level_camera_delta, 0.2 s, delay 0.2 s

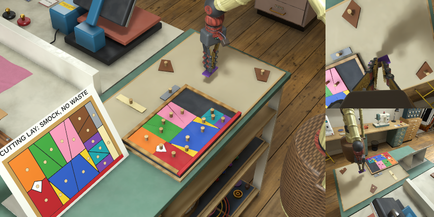R 186 1250 1549, 0 100 1, 85 0 52, 12. Base. Camera 1354, 0 69 72, 100 1 0

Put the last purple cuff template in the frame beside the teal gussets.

R478499401499503501488 B500500500
